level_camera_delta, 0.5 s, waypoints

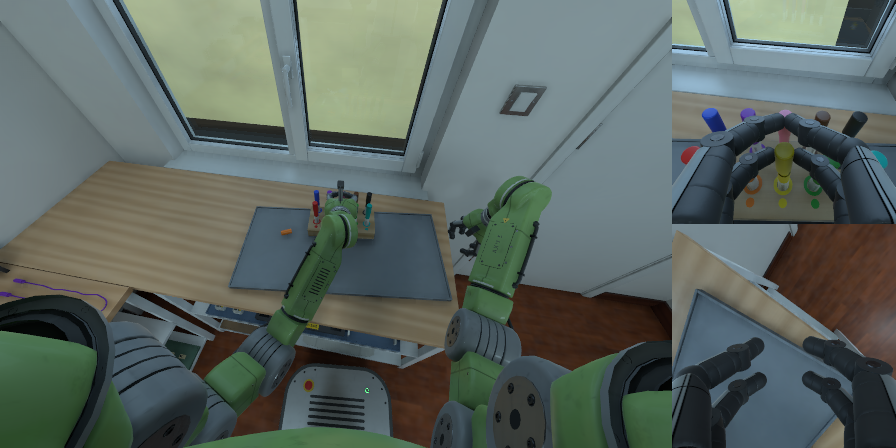R 393 600 389, 1 98 21, 44 19 -88, 34, tips 19 -25 147, 18 25 147, -18 25 147, -18 -25 147. L 19 558 525, 5 49 87, 100 0 -6, 0, tips 19 7 146, 18 -7 146, -18 -14 147, -18 16 147. Base. Camera 737, 0 80 60, 100 0 0

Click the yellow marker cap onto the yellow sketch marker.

R500500500500500500499t500500500i500500500m500500500r500500500 L497518491552499500500t500498500i500503499m500506498r500494498 B500500500
